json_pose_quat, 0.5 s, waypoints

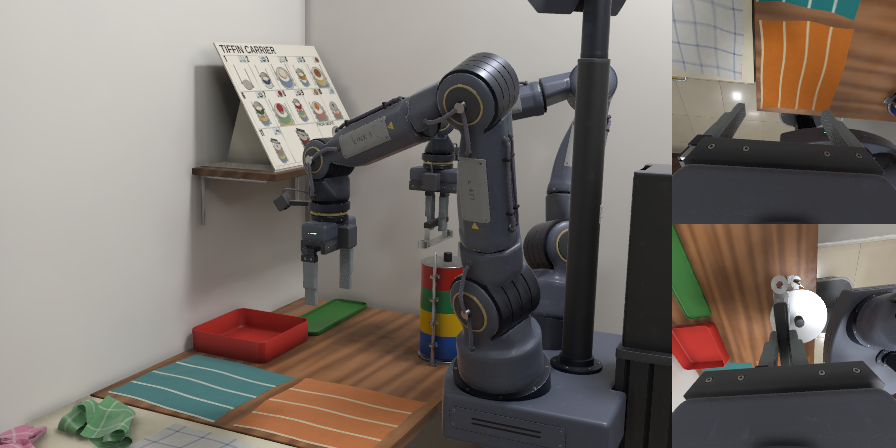R 324 -212 287, 0 0 -100, -100 2 0, 15. L 339 236 247, 0 0 -100, 0 -100 0, 110. Base. Camera -339 1480 625, 46 -87 -18, -88 -47 1
{"right": {"position": [0.324, -0.212, 0.287], "rotation": [0.001, -0.701, 0.713, 0.001], "gripper": 0.015}, "left": {"position": [0.339, 0.236, 0.247], "rotation": [0.001, 1.000, 0.000, 0.000], "gripper": 0.110}, "base": [0.000, 0.000, 0.000]}

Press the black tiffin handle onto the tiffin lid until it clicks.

{"right": {"position": [0.296, -0.211, 0.285], "rotation": [-0.001, -0.701, 0.713, -0.002], "gripper": 0.000}, "left": {"rotation": [0.000, 1.000, 0.000, 0.000]}}
